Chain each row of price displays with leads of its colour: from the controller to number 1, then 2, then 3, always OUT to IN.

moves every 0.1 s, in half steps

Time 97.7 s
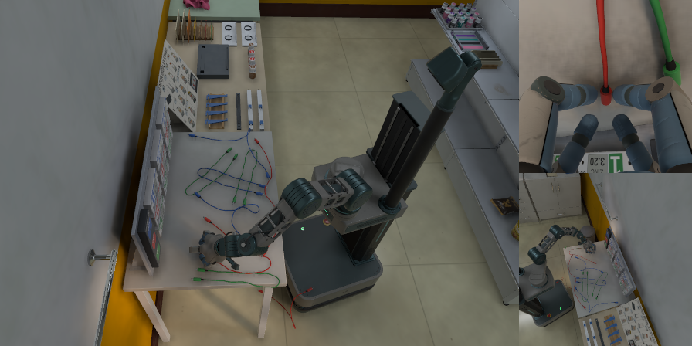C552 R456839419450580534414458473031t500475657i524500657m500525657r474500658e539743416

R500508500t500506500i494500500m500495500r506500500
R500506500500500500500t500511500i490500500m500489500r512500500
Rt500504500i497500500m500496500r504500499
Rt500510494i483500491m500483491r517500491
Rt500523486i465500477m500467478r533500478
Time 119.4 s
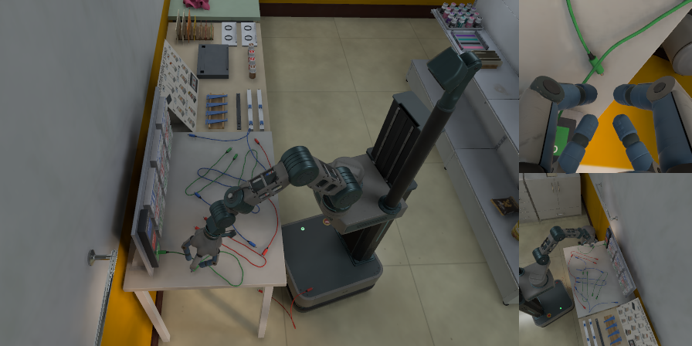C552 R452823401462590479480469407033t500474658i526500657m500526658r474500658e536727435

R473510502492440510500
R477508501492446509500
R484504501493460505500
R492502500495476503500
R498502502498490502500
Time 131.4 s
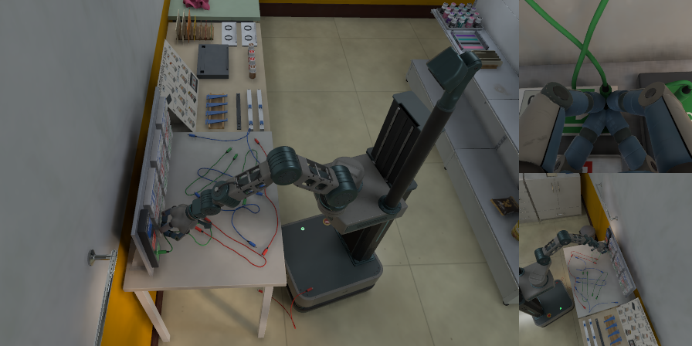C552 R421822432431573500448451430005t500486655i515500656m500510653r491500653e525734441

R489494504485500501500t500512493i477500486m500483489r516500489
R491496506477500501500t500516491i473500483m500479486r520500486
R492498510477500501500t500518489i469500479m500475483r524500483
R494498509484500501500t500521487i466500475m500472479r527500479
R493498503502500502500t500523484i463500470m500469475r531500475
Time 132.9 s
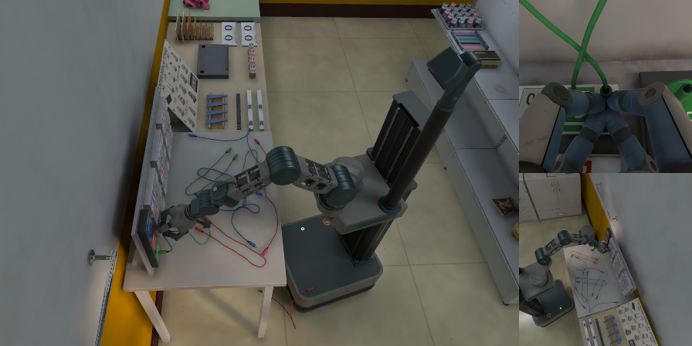C552 R420822432431573501448452429003t500487655i516500656m500508653r492500653e524734441

hold
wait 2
R496498501t500521486i464500472m500472477r528500477
R498498502t500509494i480500487m500488491r512500491
R500498500t500494501i501500498m500509502r491500502
R502498500t500488503i510500502m500517505r483500505
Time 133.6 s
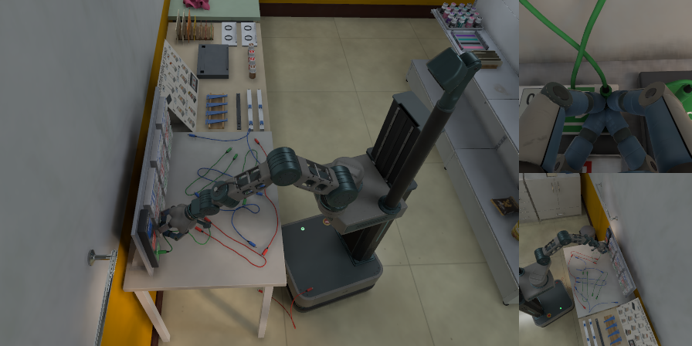C552 R420822432431572501448451429003t500486655i516500656m500509653r491500653e525735441

Rt500487504i512500502m500516505
R502496500t500489503i512500503m500514505r488500504
R508488502498500498500t500493502i509500502m500514505r489500504
R518480502499498496500m500514504r489500504
R534470503500494492500m500512504r491500503
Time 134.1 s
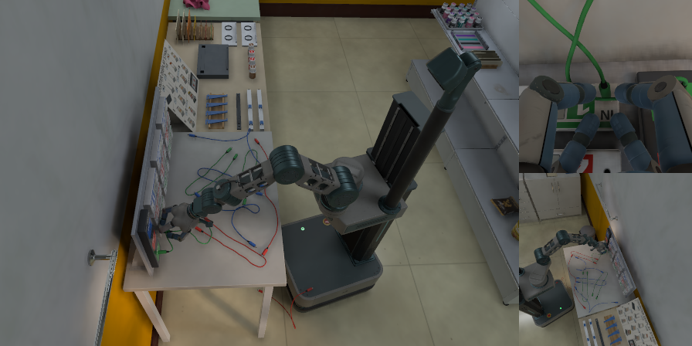C552 R423820432432573500448452430030t500472658i527500658m500521656r477500657e528732441

R546468504501492488500i501500500r498500500
R544470503501494488500t500505498i494500498m500494498r507500498
R535476501500494490500t500510496i486500495m500484494r515500494
R520488500t500505498i495500498m500492497r505500498
R508496502t500507497i491500496m500489495r509500496
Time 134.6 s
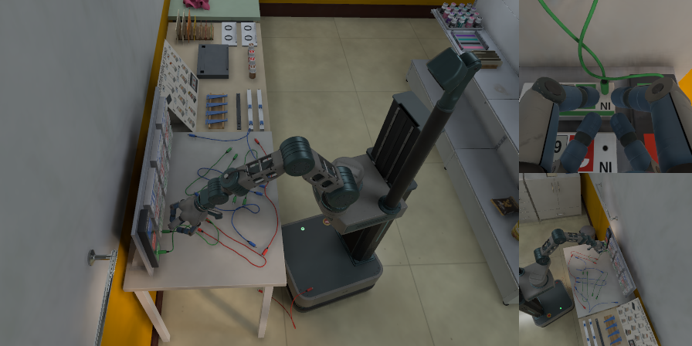C552 R433813433438578496448456427022t500478656i520500655m500519655r482500655e535725443

R500500500500500498500t500497501i504500502m500505502r494500502
hold
R500500500t500496502m500507503r493500503
hold
hold
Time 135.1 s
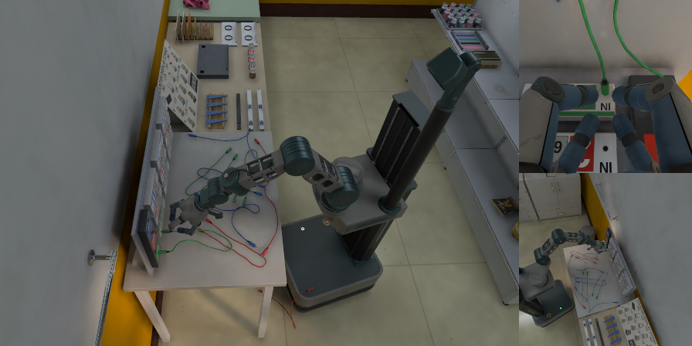C552 R433813433439579497448457426029t500476657i524500657m500524657r476500657e534725443

R494506501499500504500
R487516501499498512500
R479528502500498520500
R473536500499496526500
R474536499499496524500
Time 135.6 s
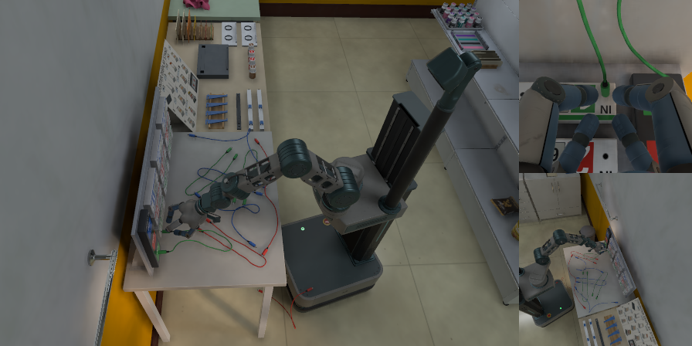C552 R429818432429571495455450426030t500476657i524500657m500524657r476500657e532729443

R475528501498498518500
R480520500
R482514500t500503500i497500500m500497500r503500500
R484508499t500507500i493500500m500493500r507500500
R490506500t500509496i485500493m500485493r515500493
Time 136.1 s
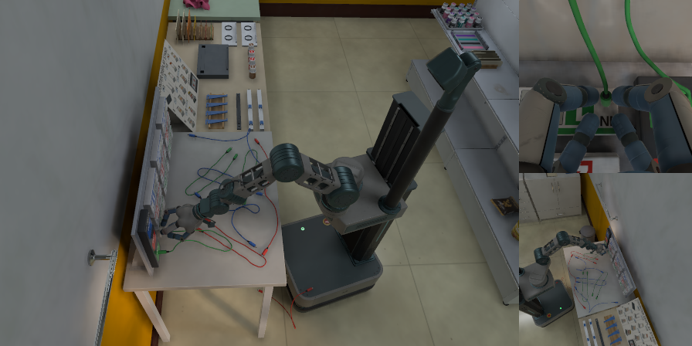C552 R423823432424565494460446426025t500478657i522500657m500522657r478500657e527734443

Rt500504500i499500500m500495500r505500500
Rt500498501i502500501m500497501r503500501
R498500500t500498501i503500501
Rm500498501r501500501
Rt500513494i482500491m500485491r515500491
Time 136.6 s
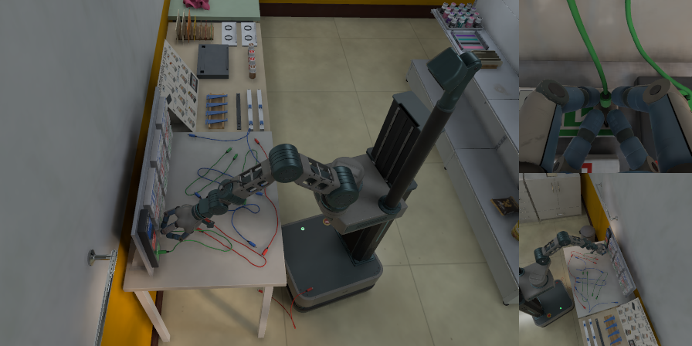C552 R422823432424565494460446426018t500479657i522500657m500515657r485500657e526734443

Rt500523487i467500479m500471479r530500479
Ri469500480r527500480
Ri471500481m500478483r523500483
Ri470500481m500478483r523500483
Rt500519489i470500480m500477483r524500482
Rt500520489i469500480
Rt500521488i468500479m500476482r525500481
Ri467500478m500475481r526500480
Rt500522487i467500477m500474480
Ri466500477r527500479
Rt500523486i465500476m500473479r528500478
Ri465500475m500472478r528500477
Rt500524485i464500474m500472477r529500476
hold
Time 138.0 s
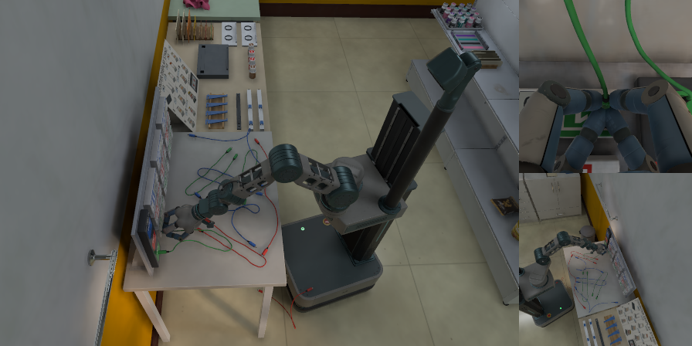C552 R422824432424565494460446426006t500483655i518500656m500508653r491500653e526734443

R500498502i463500472m500470475r530500475
Rt500525484i462500472r531500474
Ri462500471m500469474
Rt500526483i461500470r532500473
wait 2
R494498501500502498500
R487496501501502496500
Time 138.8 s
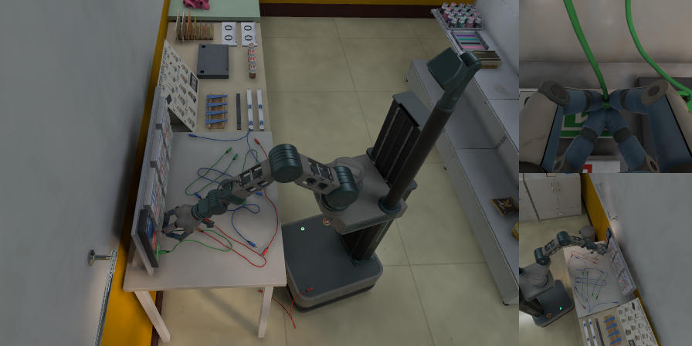C552 R422823432425566494459447426006t500484655i518500656m500508653r492500653e526734443

R482494500499504494500
R475492501498504491500
R477492503489504494500
R482494506480502498500
R484494507475502501500
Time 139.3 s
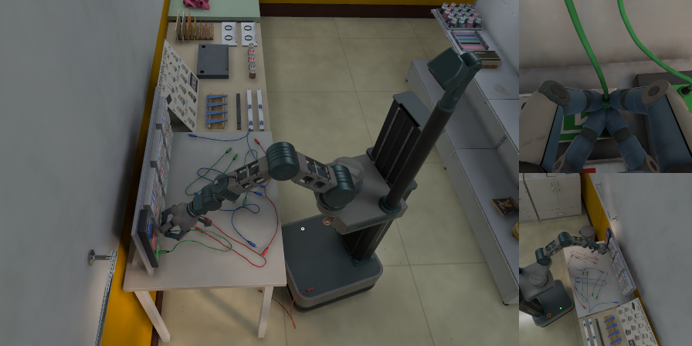C552 R421823432430571490453444432005t500484655i518500656m500508653r492500653e524734445

R484494507479500502500
R483494503497500503500t500524485
R484492499517500506500
R482492496529500506500t500525484
R483494494534502505500
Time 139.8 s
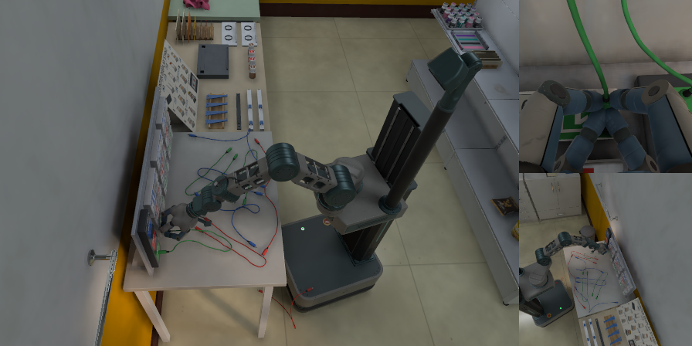C552 R421823432430571495454450427005t500484655i518500656m500508653r492500653e524734444

R480492496525502505500
R480492498513500505500
R479492502499500506500
R477492503489502506500
R477492503487502505500
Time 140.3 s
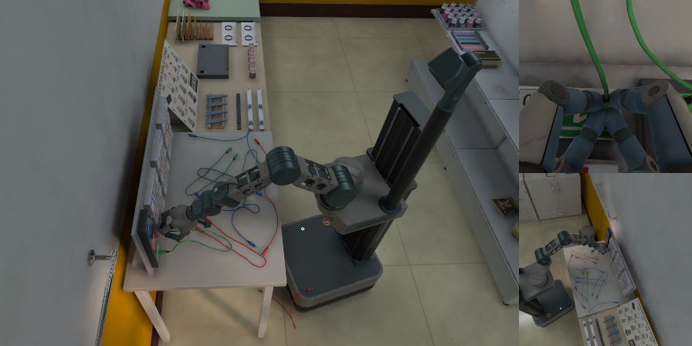C552 R421823432430571499453453425005t500484655i518500656m500508653r492500653e524735441

R477490503491500504500
hold
hold
R485494501
R494496501
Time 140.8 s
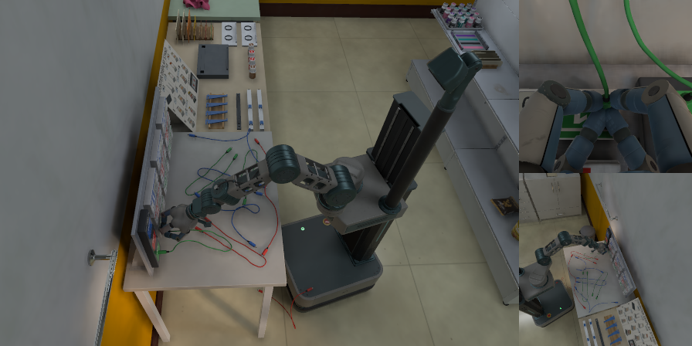C552 R421823432430571497453451427005t500484655i518500656m500508653r492500653e524735443

R500498502
R505498503
R505500503
R505500503
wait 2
Rt500513493i478500487m500483488r517500488
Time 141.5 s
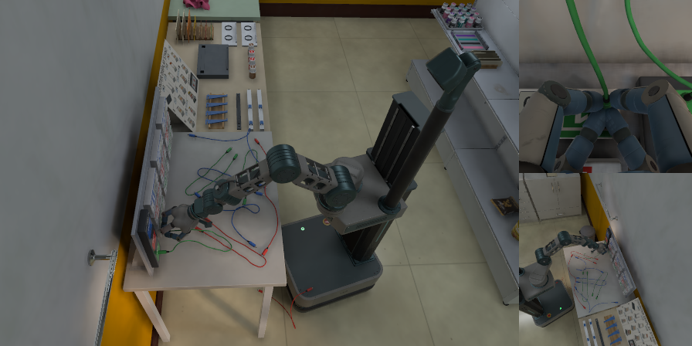C552 R421823432428570496455449427005t500485654i519500656m500508653r492500653e525734443

Rt500499500i500500499m500500499r501500500
R504500501t500498500i502500500m500502500r498500500
Rt500496500i503500500m500504500r496500500
Ri502500499
R504502501
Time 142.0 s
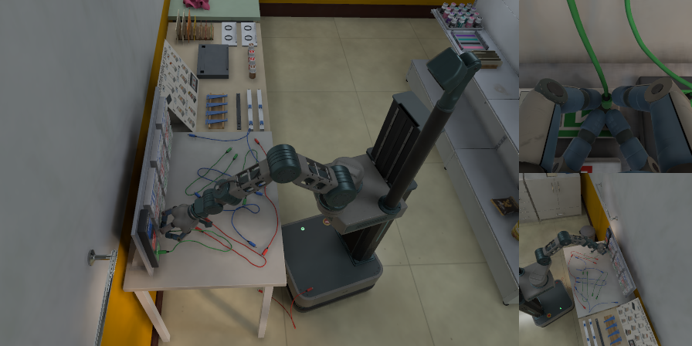C552 R421823432428570496454449427013t500480655i523500657m500513653r487500654e525734443

Rt500499500
Ri501500500
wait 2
R498498500i499500500m500504500r496500500
R500498500t500498501i500500501m500508502r492500502
R508490502500500498500m500508503
R520480500501500494500r495500502e523488497
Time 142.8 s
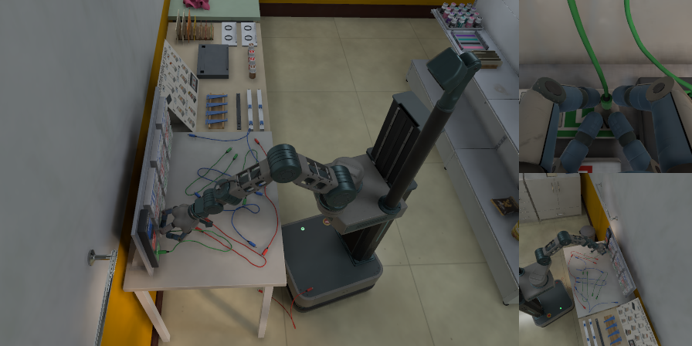C552 R422823432429570496454450427020t500479655i524500656m500517654r482500654e525733443

R533468501500500490500t500499501m500503502r497500502
R543462499501500486500t500498501m500503501r497500501
R540462502501500484500m500503501r497500501
R534470503501500486500r497500501
R522480501500500490500t500499501m500502501
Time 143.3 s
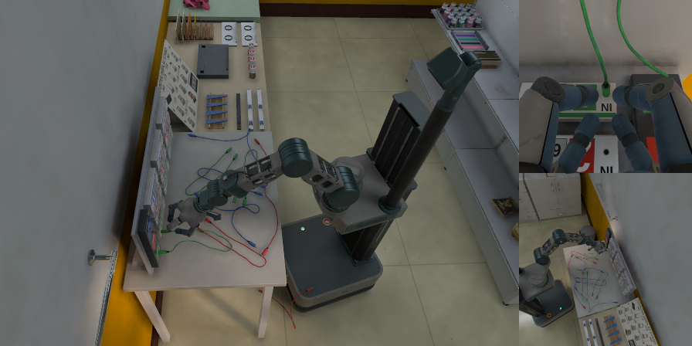C552 R432814433437578497449456426028t500476657i524500657m500523657r477500657e534726443

R510492500i501500501
R502498500
hold
hold
R509500508500494500500t500499499m500501500r499500500
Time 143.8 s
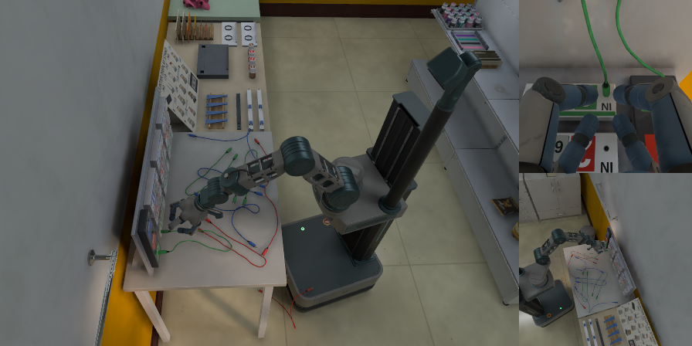C552 R433813433439579497448457426030t500475658i525500658m500524657r476500657e535725443

R518504520500484498500t500499499
R534506540501472494500t500499500
R550508555502460492500
R565510569502448490500
R577512580502440488500
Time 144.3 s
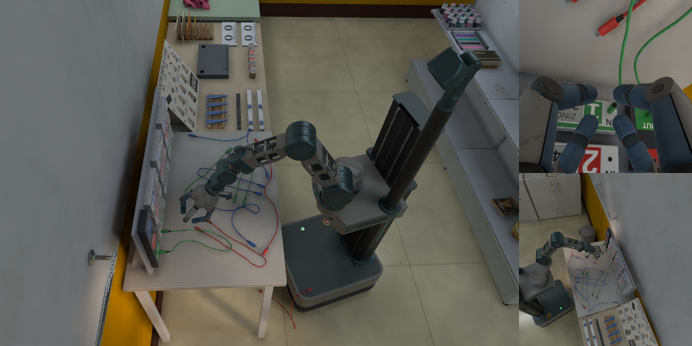C552 R443815443446582482469461414032t500474657i525500658m500525657r475500657e537720455

R582512587502434488500
R582512587504432489500
R582514587506432489500
R582514585508432490500
R582514585510432492500
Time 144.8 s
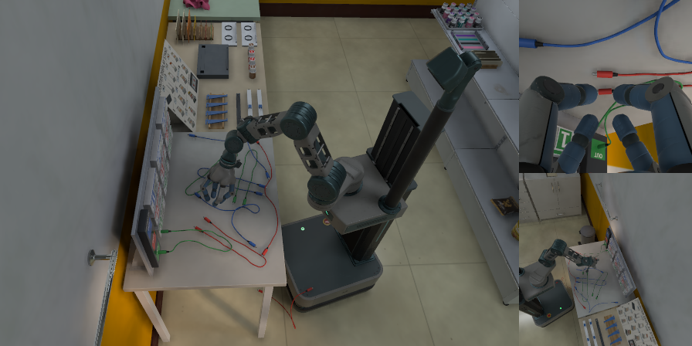C552 R467819467473588462525468409032t500474658i525500658m500525657r475500657e537718474

R581512582510434492500e496506548
R571512572509442494500e499512535
R559510559507452495500e498506528
R544508542507466495500e496502518
R528504531505478497500e500500510
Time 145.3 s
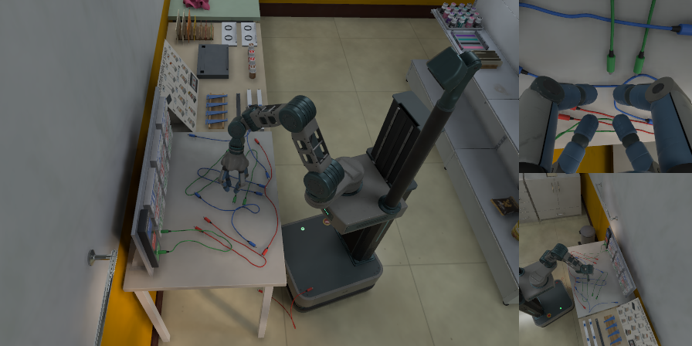C552 R482821482492592461558472424032t500474658i525500658m500525657r475500657e536719483

R514502513502488498500e499502504
hold
hold
hold
R500500500
R500508500496502499500
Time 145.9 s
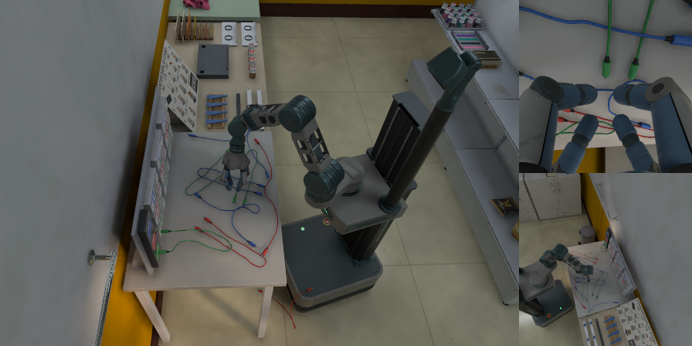C552 R484822484495592461562473427032t500474658i525500658m500525657r475500657e536719483

R500524498487504501500
R501544496479506504500
R501562496471508504500
R501564494471506504500
R501552496479504504500
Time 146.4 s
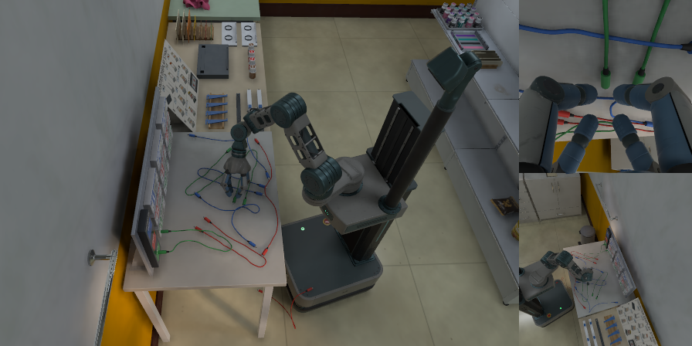C552 R484833482491583445559460430032t500474658i525500658m500525657r475500657e529727496

R502536498
R502526500498502502500
R500518502
R500510502
Ri502500500
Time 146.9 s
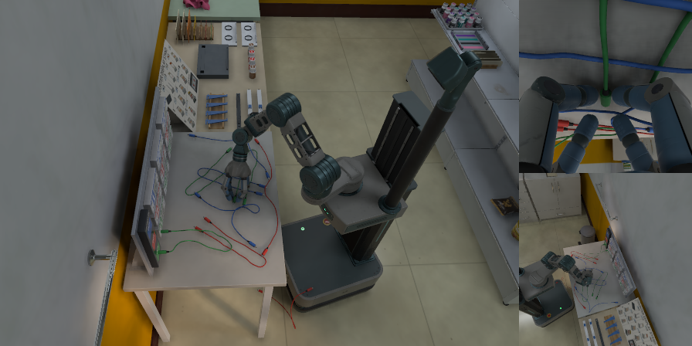C552 R484839482489580441559458431031t500476657i523500657m500525657r475500657e527732501

hold
Rt500504501i495500500m500494500r505500500
Rt500510501i491500501m500489500r511500500
Rt500507501i493500501m500491500r509500500
Rt500509495i485500492m500484492r516500492
Rt500518487i470500479m500472480r527500481
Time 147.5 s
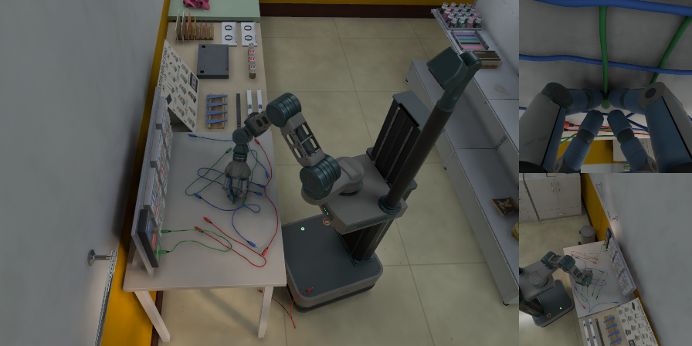C552 R484839482489580441559458431014t500482658i518500658m500515657r485500656e527732501

Rt500524481i462500469m500467472r533500473
R500500498t500518488i471500479m500479484r520500484
Rt500511493i481500487m500487491r513500491
Rt500507497i487500492m500493496r506500496
hold
